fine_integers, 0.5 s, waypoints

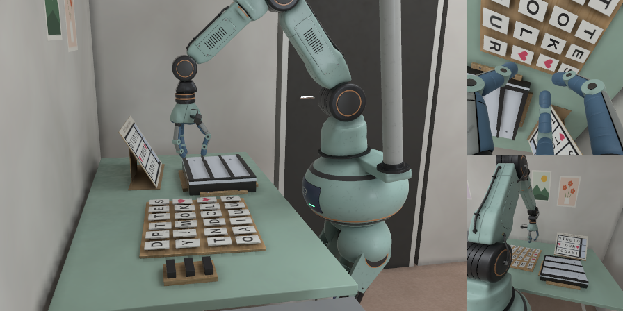R 464 -25 191, -1 1 -100, 97 -24 -1, 42, tips 0 -49 147, 17 10 147, -17 10 147. Base. Camera 612 1329 541, -20 -94 -26, -98 21 0
46423,-2460,19106,-24690,-19279,-4,4246,0,-4911,14695,1674,960,14670,-1673,959,14670,0,0,0

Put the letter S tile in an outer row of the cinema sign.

50898,-5301,15432,-29815,-9983,-24,4202,0,-4893,14695,1646,941,14657,-1646,941,14657,18,-32,-3
